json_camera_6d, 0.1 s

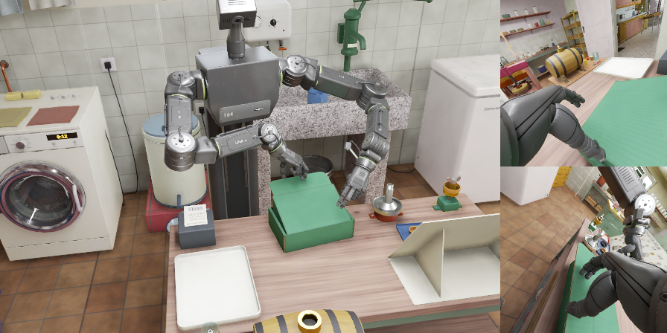R 150 33 1560, 3 85 52, 100 1 -8, 50, tips 13 8 105, 20 70 106, 5 71 105, -8 34 55, -18 33 50. L 302 101 1462, -40 76 52, 28 -44 85, 79, tips 12 7 104, 20 -85 105, 6 -85 105, -8 -34 56, -17 -33 50. Base. Camera 1004, -4 -85 -52
{"right": {"position": [0.150, 0.033, 1.560], "rotation": [0.067, -0.525, 0.849, 0.997, 0.006, -0.076], "gripper": 0.050, "thumb": [0.013, 0.008, 0.105], "index": [0.020, 0.070, 0.106], "middle": [0.005, 0.071, 0.105], "ring": [-0.008, 0.034, 0.055], "little": [-0.018, 0.033, 0.050]}, "left": {"position": [0.302, 0.101, 1.462], "rotation": [-0.875, -0.483, 0.035, 0.277, -0.439, 0.855], "gripper": 0.079, "thumb": [0.012, 0.007, 0.104], "index": [0.020, -0.085, 0.105], "middle": [0.006, -0.085, 0.105], "ring": [-0.008, -0.034, 0.056], "little": [-0.017, -0.033, 0.050]}, "base": [0.000, 0.000, 0.000]}

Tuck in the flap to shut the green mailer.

{"right": {"position": [0.147, 0.053, 1.590], "rotation": [0.068, -0.525, 0.848, 0.997, 0.004, -0.077], "gripper": 0.051, "thumb": [0.015, 0.008, 0.105], "index": [0.020, 0.070, 0.106], "middle": [0.005, 0.072, 0.105], "ring": [-0.009, 0.034, 0.056], "little": [-0.018, 0.033, 0.050]}, "left": {"position": [0.262, 0.136, 1.443], "rotation": [-0.977, -0.212, -0.004, 0.142, -0.668, 0.730], "gripper": 0.079, "thumb": [0.012, 0.007, 0.104], "index": [0.020, -0.084, 0.105], "middle": [0.006, -0.084, 0.105], "ring": [-0.008, -0.034, 0.055], "little": [-0.018, -0.033, 0.050]}, "base": [0.000, 0.000, 0.000]}
